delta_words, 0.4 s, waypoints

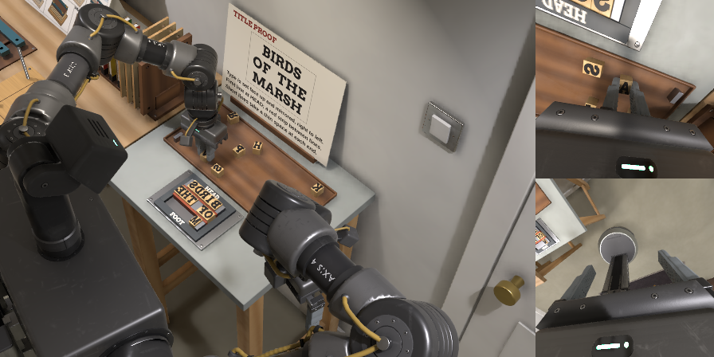R 54 1088 613, 0 100 0, 51 0 -86, 110. L -133 1470 1226, 0 100 0, -79 0 62, 19. Camera 2347, 1 79 62, 100 -1 0

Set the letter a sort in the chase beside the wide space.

R right 0 tipaway 0 L left 1 up 33 near 6 cw 6 close 19
